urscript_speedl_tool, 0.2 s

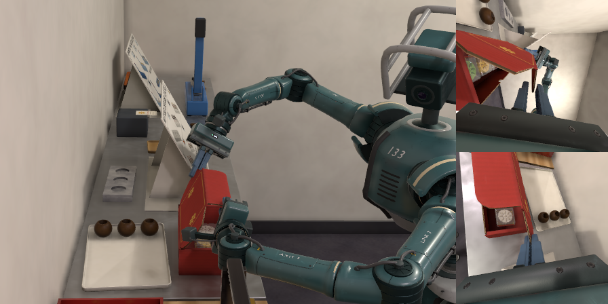R -57 618 1535, -37 76 -53, -88 -47 -5, 2. L 22 592 1282, -8 0 100, 25 -97 2, 16. Base. Camera 1633, 2 34 94, 100 -5 0

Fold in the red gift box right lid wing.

speedl(in_tool([0.000, 0.000, 0.000, 0.00, 0.00, 0.00]), a=5) # right
rq_move(255) # right
speedl(in_tool([0.002, 0.002, -0.048, 0.05, 0.02, 0.05]), a=5) # left
rq_move(174) # left
set_base([0.000, 0.000, 0.00])
